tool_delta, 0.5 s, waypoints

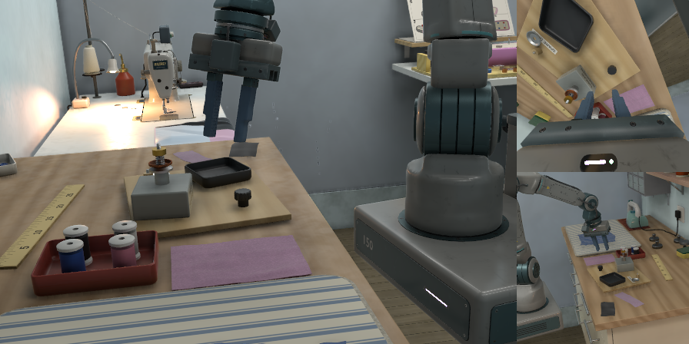R -53 191 811, -20 97 -17, 92 12 -38, 33. Camera 310, -1 30 96, 100 5 0

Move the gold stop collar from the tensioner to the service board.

R489461505513494565497
